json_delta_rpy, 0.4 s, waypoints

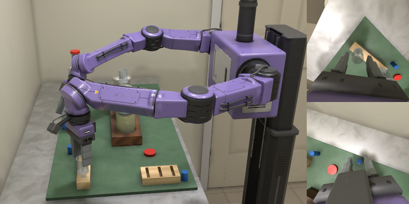R 737 -60 85, 44 24 -87, 49 -87 0, 37. L 651 314 108, 0 0 -100, 48 -88 0, 52. Base. Camera 584 1337 735, -13 -91 -40, -99 14 1

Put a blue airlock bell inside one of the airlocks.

{"left": {"position": {"x": 0.2, "y": 0.2, "z": -19.6}, "rotation": {"roll": -0.1, "pitch": -0.1, "yaw": 0.0}}}
